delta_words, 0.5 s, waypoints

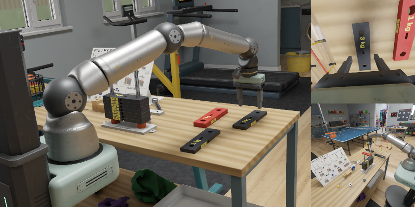R 332 443 1377, 4 100 5, -78 0 63, 68. Base. Camera 1294, -3 28 96, 100 9 0

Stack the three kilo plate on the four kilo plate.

R down 57 away 1 tipaway 0
